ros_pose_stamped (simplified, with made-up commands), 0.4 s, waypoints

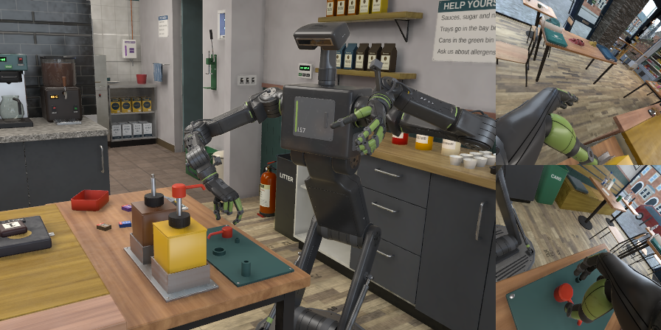R 414 -122 66, 1 1 -100, -22 98 0, 51, tips 15 14 124, 24 80 126, 6 80 126, -10 41 66, -21 39 59. L 458 312 413, 73 -51 -45, -47 -86 21, 96, tips 15 12 123, 21 -106 124, 4 -106 125, -13 -107 122, -28 -104 102. Base. Camera 1509 837 613, -76 -61 -24, -63 78 2
right_pose: {position: {x: 0.4139, y: -0.1225, z: 0.0659}, orientation: {x: -0.111, y: 0.994, z: 0.003, w: 0.007}}
right_gripper: {position: 0.0513}
right_thumb: {thumb_x: 0.0149, thumb_y: 0.0139, thumb_z: 0.1243}
right_index: {index_x: 0.0238, index_y: 0.0799, index_z: 0.1256}
right_middle: {middle_x: 0.0059, middle_y: 0.0804, middle_z: 0.1256}
right_ring: {ring_x: -0.0099, ring_y: 0.0405, ring_z: 0.0657}
right_little: {little_x: -0.0212, little_y: 0.0393, little_z: 0.0594}
left_pose: {position: {x: 0.4576, y: 0.3117, z: 0.4132}, orientation: {x: 0.836, y: -0.161, z: 0.479, w: 0.215}}
left_gripper: {position: 0.0960}
left_thumb: {thumb_x: 0.0150, thumb_y: 0.0120, thumb_z: 0.1231}
left_index: {index_x: 0.0211, index_y: -0.1057, index_z: 0.1242}
left_middle: {middle_x: 0.0040, middle_y: -0.1062, middle_z: 0.1253}
left_ring: {ring_x: -0.0126, ring_y: -0.1069, ring_z: 0.1215}
left_little: {little_x: -0.0282, little_y: -0.1044, little_z: 0.1022}
base: {forward: 0.0000, left: 0.0000, turn_left: 0.000}

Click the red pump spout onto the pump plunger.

right_pose: {position: {x: 0.4119, y: -0.1242, z: 0.0300}, orientation: {x: -0.111, y: 0.994, z: 0.003, w: 0.006}}
right_gripper: {position: 0.0425}
right_thumb: {thumb_x: 0.0149, thumb_y: 0.0179, thumb_z: 0.1243}
right_index: {index_x: 0.0238, index_y: 0.0749, index_z: 0.1256}
right_middle: {middle_x: 0.0059, middle_y: 0.0754, middle_z: 0.1256}
right_ring: {ring_x: -0.0099, ring_y: 0.0405, ring_z: 0.0658}
right_little: {little_x: -0.0209, little_y: 0.0394, little_z: 0.0594}
left_pose: {position: {x: 0.4577, y: 0.3117, z: 0.4131}, orientation: {x: 0.835, y: -0.161, z: 0.480, w: 0.215}}
base: {forward: -0.0001, left: -0.0001, turn_left: 0.000}
